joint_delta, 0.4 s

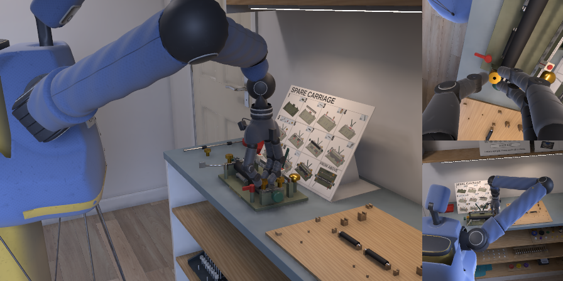R joints 124 48 -119 124 -75 17 133, 631 -266 94, 0 0 -100, 87 49 0, 15, tips 0 -19 176, 15 19 178, -15 18 177. Torso joints 587. Base. Camera 323 -1454 597, 13 94 -30, 99 -15 -5

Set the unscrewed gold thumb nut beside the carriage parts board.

R504499492498506502262486t500505498i500497499m500498499
